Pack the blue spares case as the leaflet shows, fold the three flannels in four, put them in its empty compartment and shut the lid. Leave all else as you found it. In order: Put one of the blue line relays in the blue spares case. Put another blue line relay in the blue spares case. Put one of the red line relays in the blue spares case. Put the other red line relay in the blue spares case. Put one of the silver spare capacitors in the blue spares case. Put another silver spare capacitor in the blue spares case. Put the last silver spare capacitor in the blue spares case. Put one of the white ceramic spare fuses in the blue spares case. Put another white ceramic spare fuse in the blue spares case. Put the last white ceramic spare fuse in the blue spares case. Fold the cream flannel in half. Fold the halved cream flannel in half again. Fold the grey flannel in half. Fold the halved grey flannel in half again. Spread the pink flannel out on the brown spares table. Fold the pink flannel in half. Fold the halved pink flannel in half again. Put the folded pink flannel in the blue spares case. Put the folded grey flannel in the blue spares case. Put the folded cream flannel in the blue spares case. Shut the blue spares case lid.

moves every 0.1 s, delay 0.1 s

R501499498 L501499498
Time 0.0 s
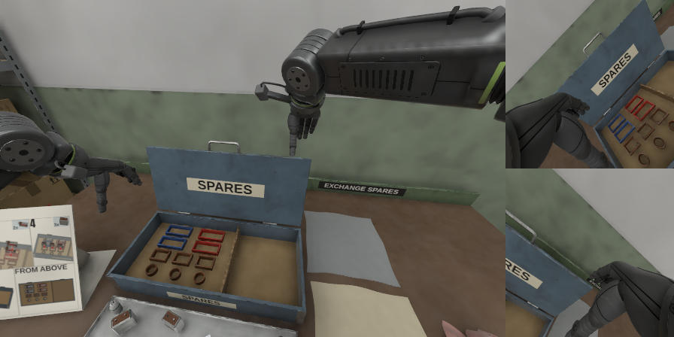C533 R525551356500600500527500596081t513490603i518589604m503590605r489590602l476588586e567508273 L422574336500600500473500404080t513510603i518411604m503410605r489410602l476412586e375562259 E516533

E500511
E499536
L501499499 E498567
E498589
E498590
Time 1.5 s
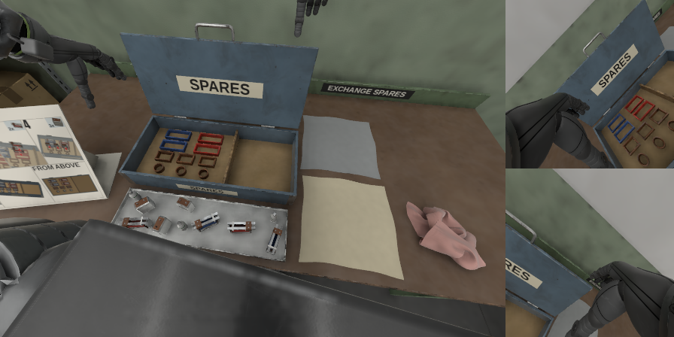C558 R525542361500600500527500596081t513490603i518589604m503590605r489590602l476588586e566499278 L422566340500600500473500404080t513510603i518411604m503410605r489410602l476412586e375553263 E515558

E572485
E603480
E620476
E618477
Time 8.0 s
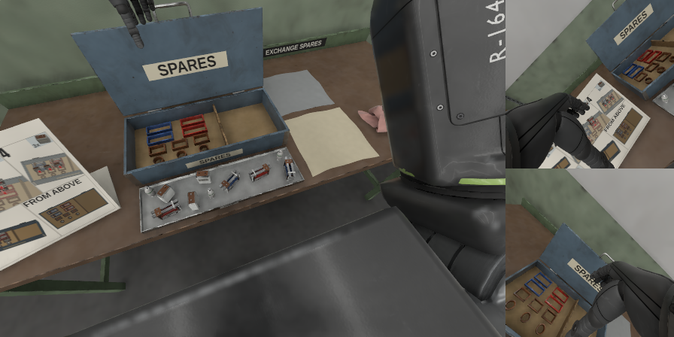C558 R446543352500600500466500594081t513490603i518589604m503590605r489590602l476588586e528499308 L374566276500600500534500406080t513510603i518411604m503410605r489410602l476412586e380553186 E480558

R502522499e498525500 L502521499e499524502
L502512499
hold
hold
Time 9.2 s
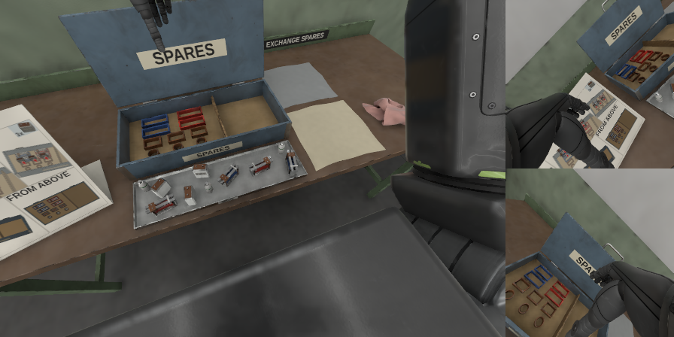C558 R459545351499600503461497592081t513490603i518589604m503590605r489590602l476588586e543497310 L379566280500600503525503403080t513510603i518411604m503410605r489410602l476412586e379553188 E480558

R566513494503492502500e571502497 L526503520504514501500e494501514
R567513494503492502500e573510496 L526503520504514500500e495498514
R568513494502492501500e573516494 L527503520504514500500
R568513494502492501500 L527502520505514500500
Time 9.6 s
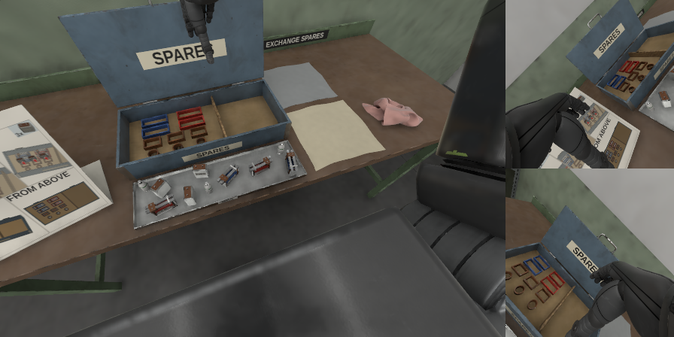C558 R480549350496600506453492588081t513490603i518589604m503590605r489590602l476588586e567499308 L387567287500600507509507401080t513510603i518411604m503410605r489410602l476412586e377553192 E480558

R568514494502492501500e574537493 L527503520505514500500
R568514494503492501500 L528503520505514501500
R568514494503492501500 L528504520504514500500
R568514495503491501500e568560480 L529504520504514500500
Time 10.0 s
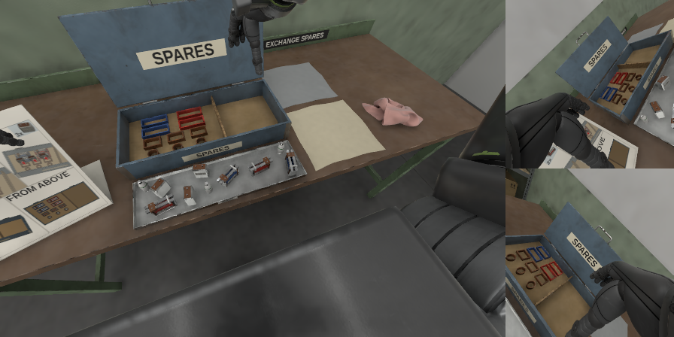C558 R499553348493599509446489584081t513490603i518589604m503590605r489590602l476588586e585507306 L394568293501599511495511401080t513510603i518411604m503410605r489410602l476412586e376551195 E480558

R567517494503491501500 L529504518503514500500
R566522494502491501500 L529504517502514500500
R564528494502490501500 L529503516501514500500e497482520
R561532493501490501500 L530504516501514499500e497481522
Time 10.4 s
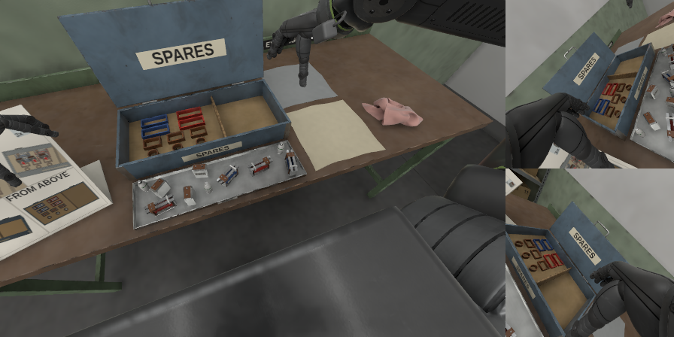C558 R523560346490599512437485576081t513490603i518589604m503590605r489590602l476588586e611534295 L405570300503599514477514404080t513510603i518411604m503410605r489410602l476412586e373545203 E480558

R559535493501489501500 L530504516501514499500e498479523
R559535492501489501500 L531505515501515499500
R558535492501489501500 L531504515501515500500
R558535492501489501500 L530504515502515500500
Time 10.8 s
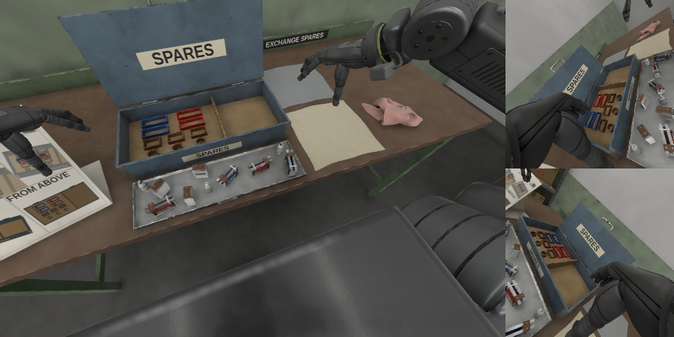C558 R542571344486598512428482567081t513490603i518589604m503590605r489590602l476588586e620557280 L415572306506599514462515409080t513510603i518411604m503410605r489410602l476412586e373539211 E480558

R558536492501489501500 L530504516502514499500e502479527
R557535493501490501500e501537457 L530505516501514499500
R552532493501491500500e501522462 L527504514501513499500
R545527494501492500500e501511470 L524503512501511499500e505482525
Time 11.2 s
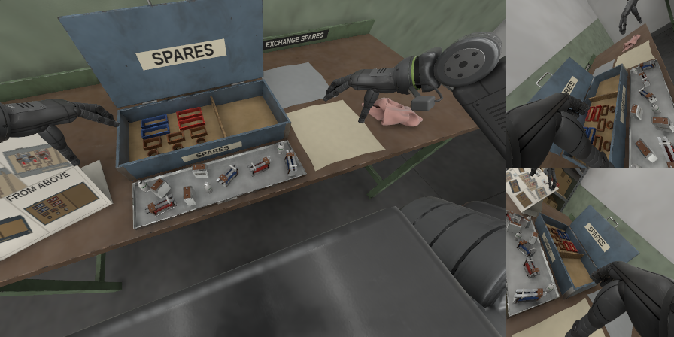C558 R558582342483598511422480559081t513490603i518589604m503590605r489590602l476588586e621570268 L424573311508599514449516416080t513510603i518411604m503410605r489410602l476412586e373534218 E480558

R535520495501493500500e501506479 L518502509501509499500e505486519
R526515496501495500500e501502485 L513501506501506500500
R516509497 L507501503501504500500
hold
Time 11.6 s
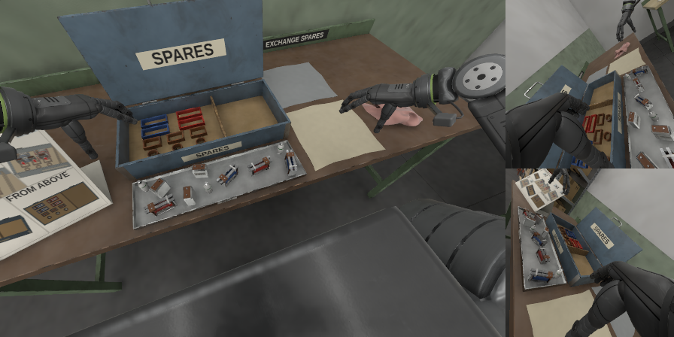C558 R570589341482598511418479553081t513490603i518589604m503590605r489590602l476588586e621573259 L430574314510599514441517421080t513510603i518411604m503410605r489410602l476412586e375528226 E480558

hold
hold
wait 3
R499498499 L500499498
hold
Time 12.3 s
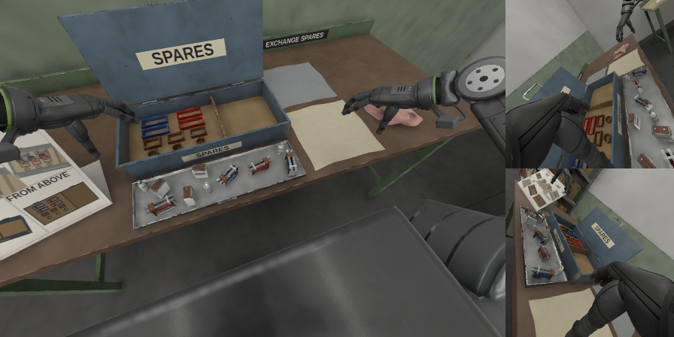C558 R571589340482598511418479553081t513490603i518589604m503590605r489590602l476588586e621573258 L430574314510598514440517422080t513510603i518411604m503410605r489410602l476412586e375528226 E480558

hold
R500499498
hold
hold
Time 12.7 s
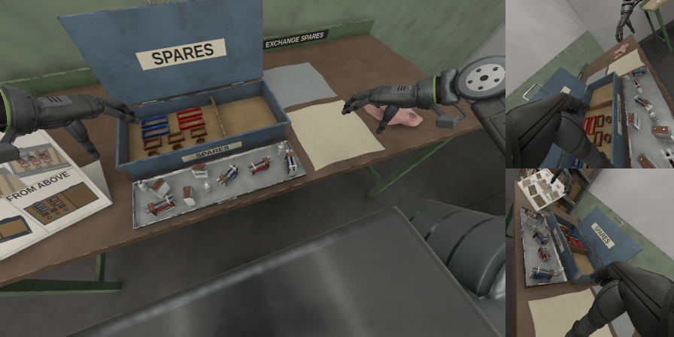C558 R571589340482598511418479553081t513490603i518589604m503590605r489590602l476588586e621573258 L430574314510598514440517422080t513510603i518411604m503410605r489410602l476412586e375528226 E480558

hold
L499499498
L496499498500499500500
L489498497500497500500
L480497497501494500500e499501487
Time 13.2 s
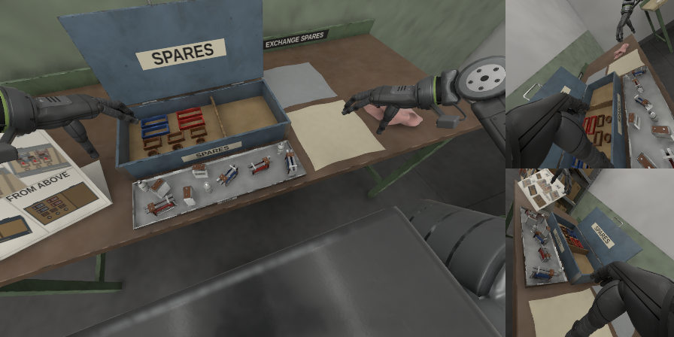C558 R571589340482598511418479553081t513490603i518589604m503590605r489590602l476588586e621573258 L429574314510598514441517421080t513510603i518411604m503410605r489410602l476412586e375528225 E480558

L471496495501492500500e498502479
L464495493502489499500e498505474
L458495490503487498500e498509468
L453496488503486496500e498514465
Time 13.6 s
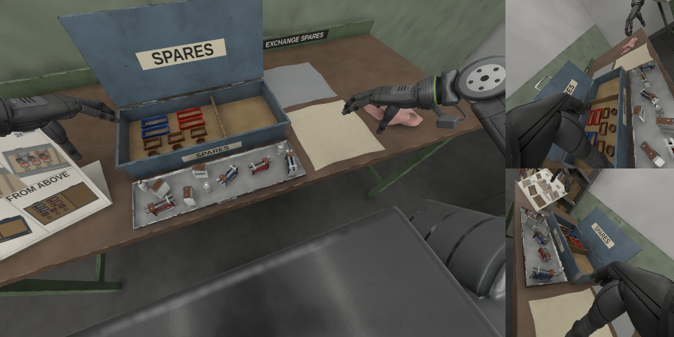C558 R571589340482598511418479553081t513490603i518589604m503590605r489590602l476588586e621573258 L420573313510598516448519416080t513510603i518411604m503410605r489410602l476412586e374529220 E480558

L451498485504485494500e498523461
L453502484504485491500e499530462
L458506484504486489500e500537466
L466510487505488486500e502545470
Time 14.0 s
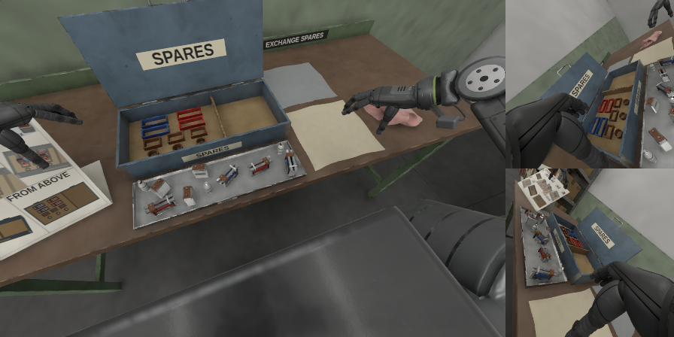C558 R571589340482598511418479553081t513490603i518589604m503590605r489590602l476588586e621573258 L405572309514596523465526410080t513510603i518411604m503410605r489410602l476412586e374536207 E480558

Re500500500 L478514492505491484500e501553480
L492517499506495482500e502558490
L509519508506500481500e503563505
L527518518507505480500
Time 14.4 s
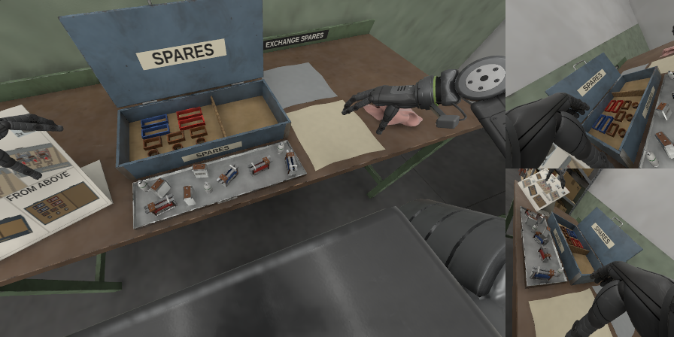C558 R571589340482598511418479553081t513490603i518589604m503590605r489590602l476588586e621573259 L399578307532590531481538410080t513510603i518411604m503410605r489410602l476412586e374558200 E480558

L545514527507511481500e505561536
L564508535507517483500e507555553
L580500538507522486500e509545566
L594492538507526490500e511531577
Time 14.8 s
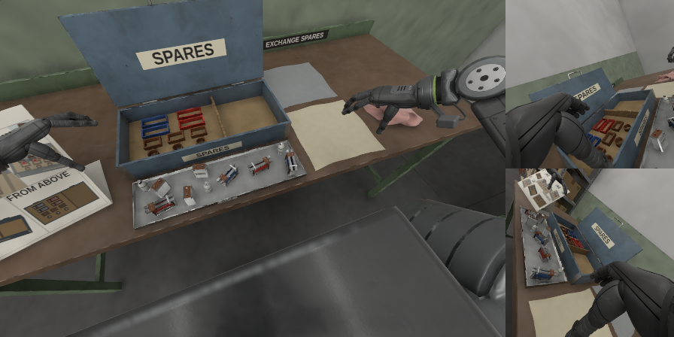C558 R571589340482598511418479553081t513490603i518589604m503590605r489590602l476588586e621573259 L417581318554579531476549416080t513510603i518411604m503410605r489410602l476412586e377577214 E480558

L605485532507530495500e513516583
L611481523507532501500e516501587
L612481513507533506500e520487587
L608484503506532511500e524476584
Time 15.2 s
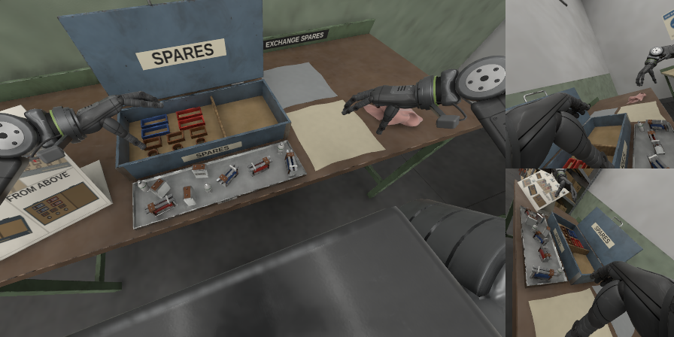C558 R571589340483598511418479553081t513490603i518589604m503590605r489590602l476588586e621573258 L448577326564575517454555430080t513510603i518411604m503410605r489410602l476412586e380581235 E480558

L600489494506531516500e526464578
L590496487506529519500e528455570
L576503483507526522500e529449560
L562509482506523523500e530448550
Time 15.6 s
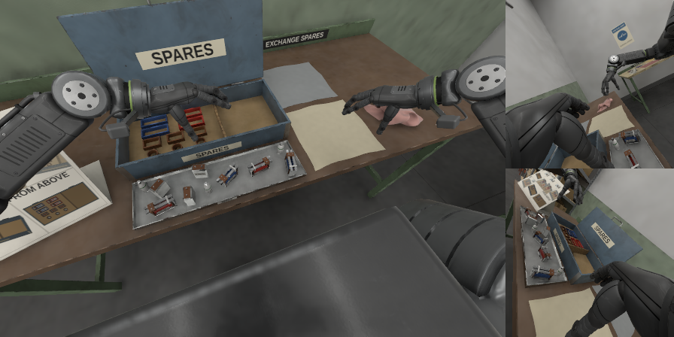C558 R571589340482598511418479553081t513490603i518589604m503590605r489590602l476588586e621573258 L480574324553585502424548455080t513510603i518411604m503410605r489410602l476412586e388571261 E480558

L548513482506519523500e529448540
L535515484506516522500e528452532
L524516486505513521500e526457524
L515515490505510518500e523464518
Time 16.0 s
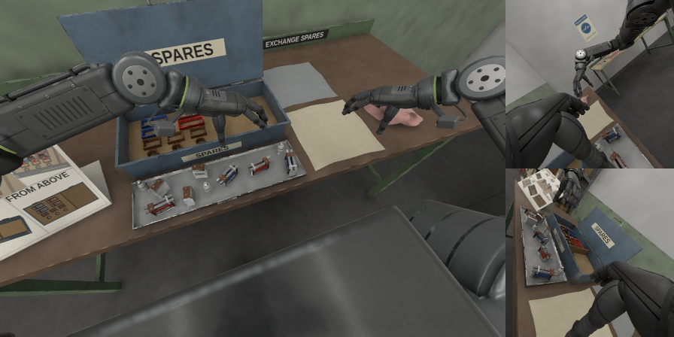C558 R570589340482598511418479553081t513490603i518589604m503590605r489590602l476588586e621573258 L495579319529596499407528477080t513510603i518411604m503410605r489410602l476412586e397554276 E480558

L509512492504507515500e519472513
R499499499 L505509495503505511500e513479508
L502505496502503507500e509486505
hold
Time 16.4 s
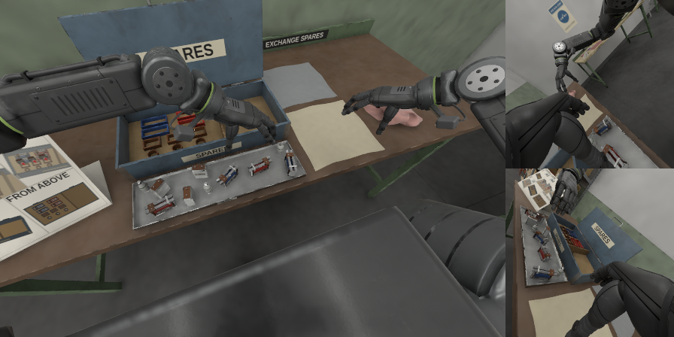C558 R570589340482598511418479553081t513490603i518589604m503590605r489590602l476588586e621573258 L498584317511599501402511486080t513510603i518411604m503410605r489410602l476412586e404542281 E480558

L500500498
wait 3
Lr500502500
Li501500500m501500500r500521501l501508504
Li502500500r501546487l503534504
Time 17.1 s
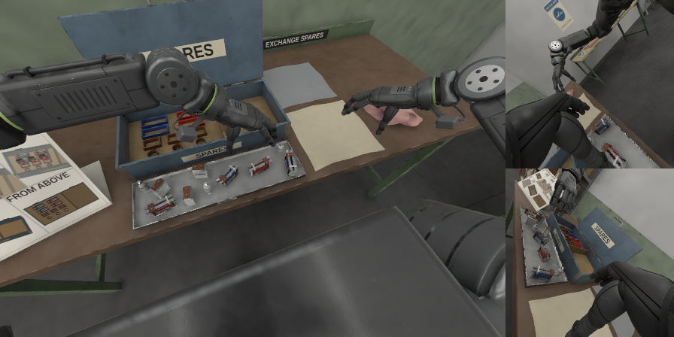C558 R570589340482598511418479553081t513490603i518589604m503590605r489590602l476588586e621573258 L498584316510599501401510487080t513510603i518411604m503410605r489410602l476412586e405542281 E480558

Lm502500500r502550465l506552486
Lr502534455l505544465
Ll503522463
Ll500503479
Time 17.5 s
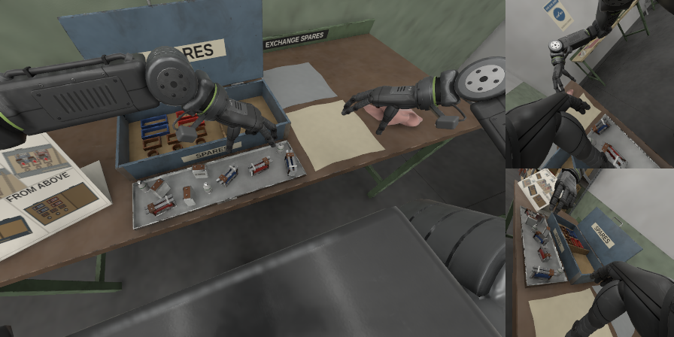C558 R570589340482598511418479553081t513490603i518589604m503590605r489590602l476588586e621573258 L498584316510599501401510487080t513510603i520411604m505410605r491465571l482464574e405542281 E480558

Lr500500496l500500493
L501500500t500497501i500506501m500503500r500499498l500499496
L506503502t500491501i500512501m500509500
L512508506500501499500t500489501i500514501m500512500r500500499
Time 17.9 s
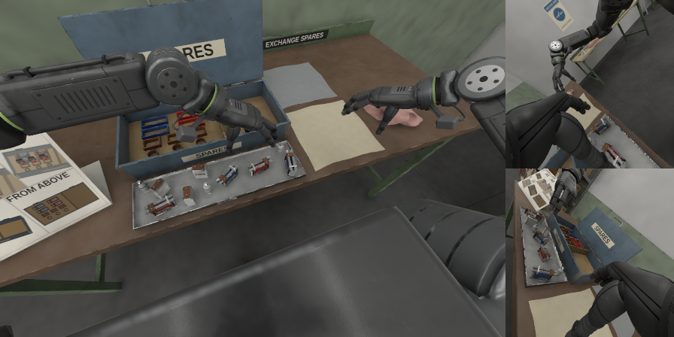C558 R570589340482598511418479553081t513490603i518589604m503590605r489590602l476588586e621573258 L499584317510599501401510487080t513510603i520413605m505411605r492466556l482468552e405542281 E480558

L521514511500501498500t500488500i500512500m500512500
L529519516501501497500t500489500i500504500m500512500
L536523519501501497500t500495500i500504500m500505500
L540526521501501497500t500494500i500503500m500505500e539521520
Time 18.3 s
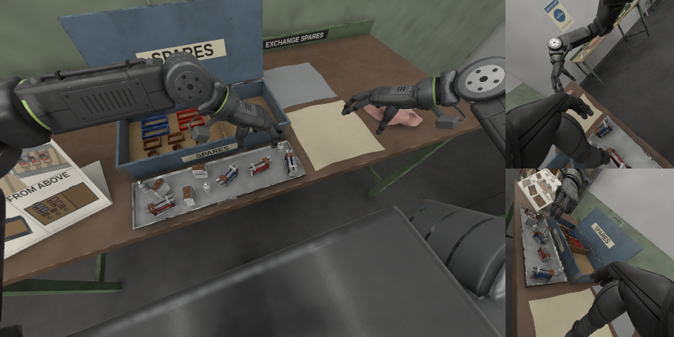C558 R570589340482598511418479553081t513490603i518589604m503590605r489590602l476588586e621573258 L504588320512599501401512488057t513496604i520428605m505426605r492466555l482467550e410545285 E480558

L542527522501502496500t500493500l501500499e543521519
L543529523501502496500t501478497i500509499m500509498r500500498l501500498e545525516
L540533521t500496500i500502500m500503500r500499500l501500500e545530513
L535537519501501498500t500505500i500499500m500499500r500500501e542538508
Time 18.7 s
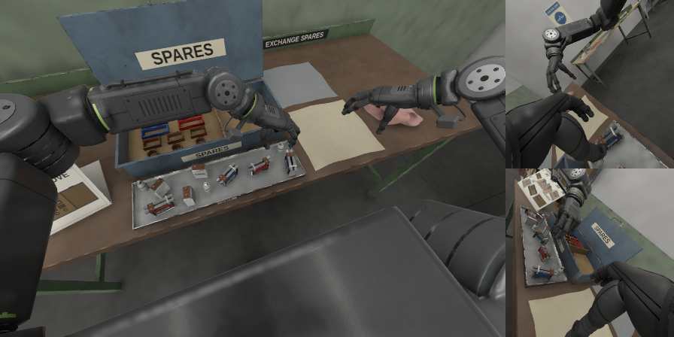C558 R570589340482598511418479553081t513490603i518589604m503590605r489590602l476588586e621572258 L520598328516599501402516490034t513481604i520434605m505434604r492466555l482467549e427554292 E480558

L526539514r500500501l500500501e534539503
L518537510e526533500
L511530506501500499500
L507523503
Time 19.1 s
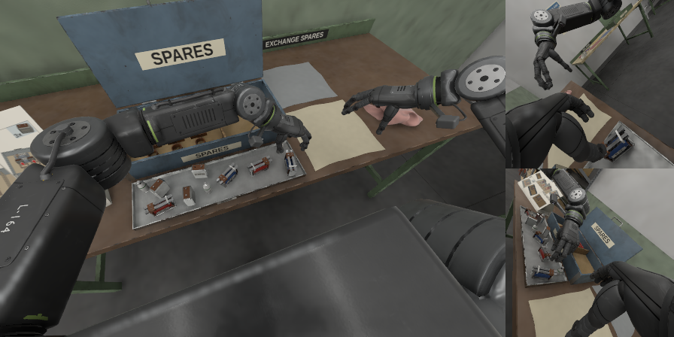C558 R570589340482598511418479553081t513490603i518589604m503590605r489590602l476588586e620573258 L528609333517599501402517491046t513490604i520431605m505431605r492466556l482467550e435564293 E480558

L504513501
L502506500
hold
hold
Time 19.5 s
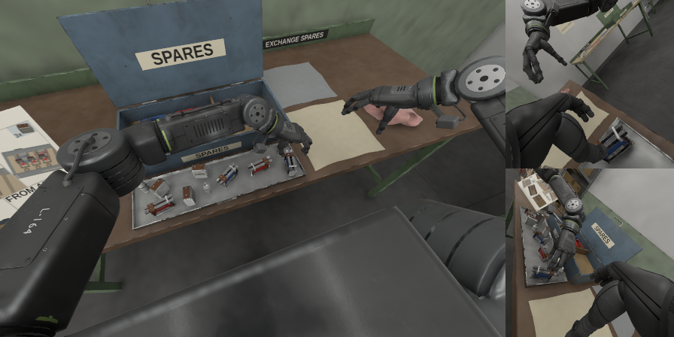C558 R570589340482598511418479553081t513490603i518589604m503590605r489590602l476588586e621573258 L530615334518598501402518491047t513490604i520431605m505431605r492466556l482467550e438568293 E480558

hold
L499502499
L499505500
L499510500
L499514500
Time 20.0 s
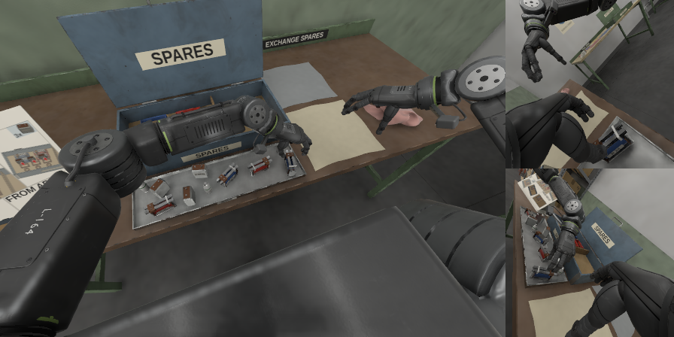C558 R570589340482598511418479553081t513490603i518589604m503590605r489590602l476588586e621573258 L530616335518598501402518491047t513490604i520431605m505431605r492466556l482467550e438568293 E480558

L499518500
L499520500
L499520500
L499517499501500500500
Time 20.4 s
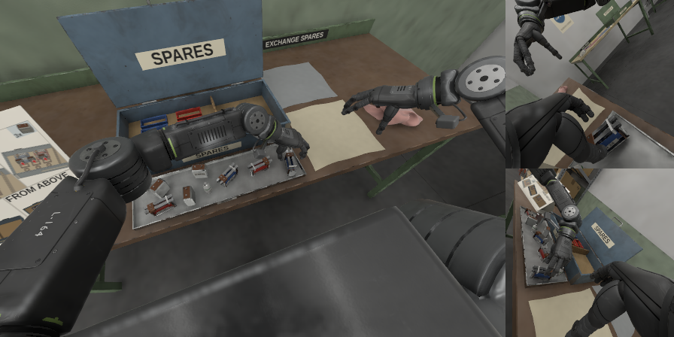C558 R570589340482598511418479553081t513490603i518589604m503590605r489590602l476588586e621573258 L530622335518598501402518491047t513490604i520431605m505431605r492466556l482467550e439572292 E480558

L499514500
L499510499
hold
L499502499
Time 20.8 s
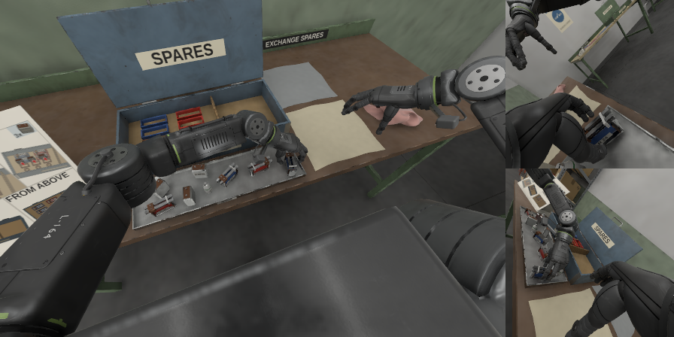C558 R570589340482598511418479553081t513490603i518589604m503590605r489590602l476588586e621573258 L530627335518598502402518491047t513490604i520431605m505431605r492466556l482467550e441575291 E480558

hold
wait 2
Lt500494500i500505500m500505500
hold
Li500505500
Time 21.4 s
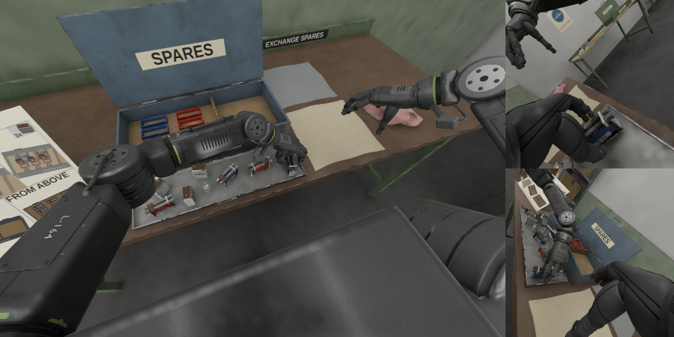C558 R570589340482598511418479553081t513490603i518589604m503590605r489590602l476588586e621573258 L530627335518598502402518491045t513490604i520432605m505432605r492466556l482467550e441576291 E480558

Lt500496500i500505500m500505500
Lt500496500i500505500
Li500505500m500504500
Lt500496500i500505500m500504500
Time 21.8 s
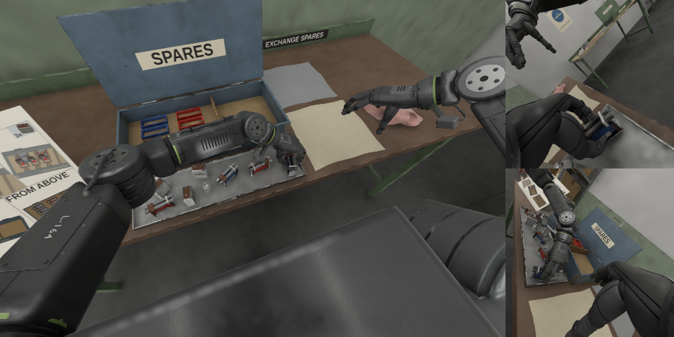C558 R570589340482598511418479553081t513490603i518589604m503590605r489590602l476588586e621573258 L530627335518598502402518491031t513483604i520440605m505439605r492466556l482467550e441576291 E480558

Lt500496500i500505500m500504500
Lt500496500i500505500m500504500
Lt500496500i500501500m500504500
Lt500499500i500502500m499500500
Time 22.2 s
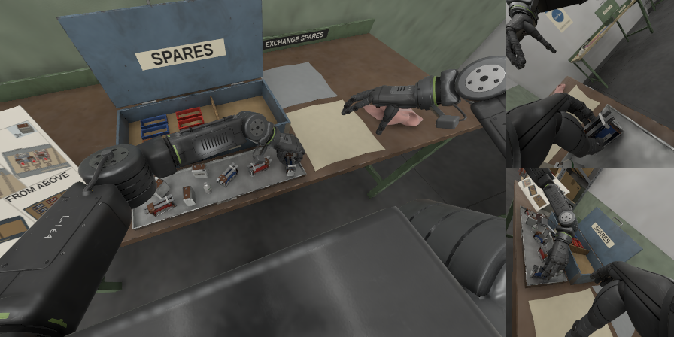C558 R570589340482598511418479553081t513490603i518589604m503590605r489590602l476588586e621573258 L530627335518598502402518491024t513480605i520443606m505442605r492466556l482467550e441576291 E480558

Lt500492498i500505499m500502499r500500499l500500499
Lt501486496i499509498m500506498r500500497l500500498
Lt501482495i499510497m500508497
Ll501500498
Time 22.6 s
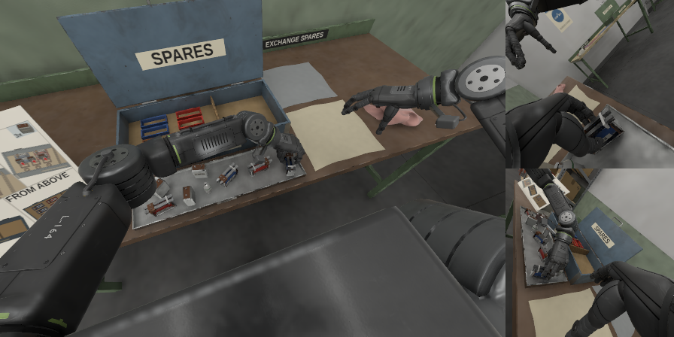C558 R570589340482598511418479553081t513490603i518589604m503590605r489590602l476588586e621573258 L530627335518598502402518491022t513478604i520444606m505443605r492466554l482467549e441576291 E480558

Lt502482495i498511497m499509497r500500498l501500498
Lr500500498
Lr500500498l500500498
hold
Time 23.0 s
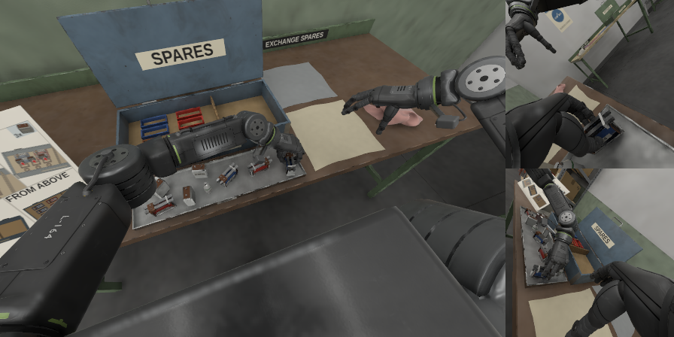C558 R570589340482598511418479553081t513490603i518589604m503590605r489590602l476588586e621573258 L530627335518598502402518491021t513478604i519445606m505444605r492466552l483467547e441576291 E480558

Lr500500498l500500498
L500498499
L500491499
L499481499r500499498l500499499
L499466499
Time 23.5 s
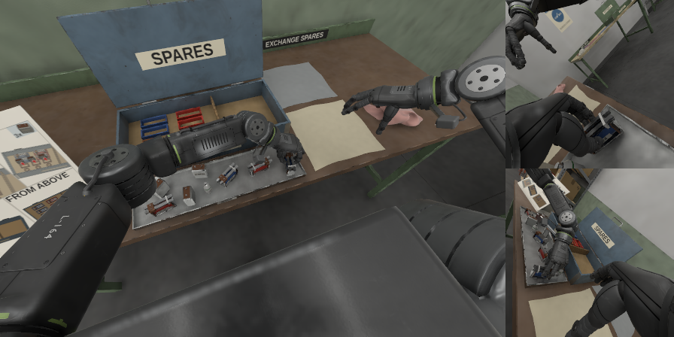C558 R570589340482598511418479553081t513490603i518589604m503590605r489590602l476588586e621573258 L530627335517598502402518491021t513478604i519445606m505444605r492467549l482467545e441575291 E480558

L498454499500499500500
L492445500
L484444501500498501500t501481494r499499499l500499499
L475456503499492501500e473471500
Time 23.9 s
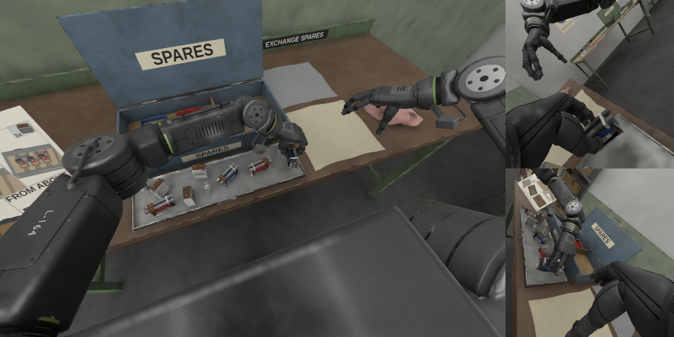C558 R570589340482598511418479553081t513490603i518589604m503590605r489590602l476588586e620573258 L529612336517598502402517490021t513479605i519445606m505444605r492466548l482466544e436566293 E480558

L467472505499485500500e468474498
L458485507500479500500
L449491509500477500500
L444491509500476500500
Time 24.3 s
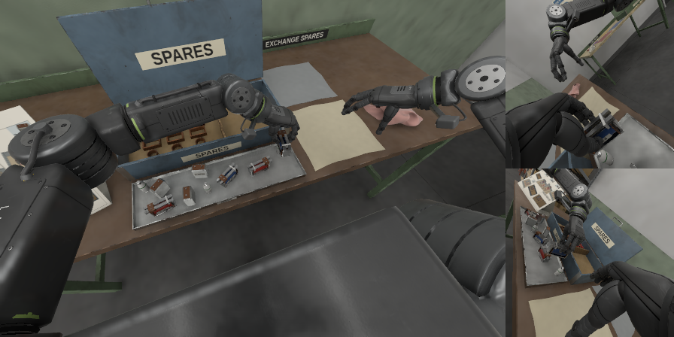C558 R570589340482598511418479553081t513490603i518589604m503590605r489590602l476588586e621573258 L520603338516599504404517477021t513478604i519445606m505444605r491465547l482465543e427560292 E480558

L441492510500476500500
L441492510500476500500
L441492510500476500500e461483479
L441492510500475500500
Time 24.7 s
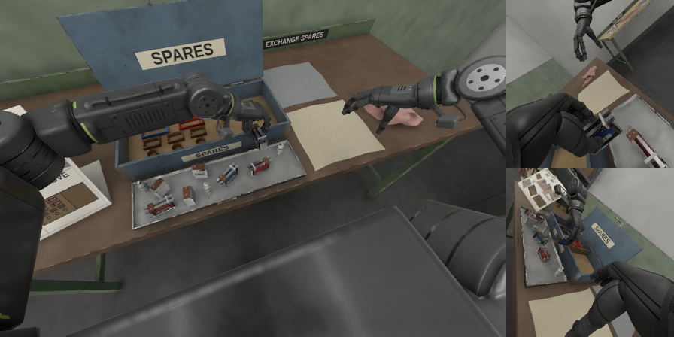C558 R570589340482598511418479553081t513490603i518589604m503590605r489590602l476588586e621573258 L499600342514599509416517449021t513478604i519445606m505444605r491465547l482465543e409553285 E480558

L441492510500475500500
L441492510500476500500
L441493511500476500500
L442494512500476500500
